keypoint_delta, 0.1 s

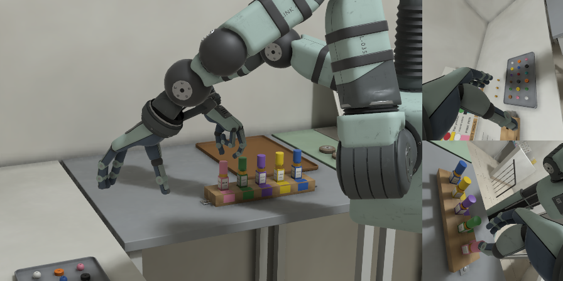R 46 519 1638, -1 100 1, 86 1 -51, 27, tips 12 20 104, 20 59 105, 5 59 105, -8 34 55. L -117 391 1059, 0 100 0, 92 0 -38, 81, tips 13 10 103, 18 -89 104, 3 -89 105, -11 -90 102. Base. Camera 1444, 0 29 96, 100 0 0

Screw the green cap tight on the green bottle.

R514497507501499491499499508t499499500i500500500m500500500r500500500 L500500500500500500500500500 B500500500
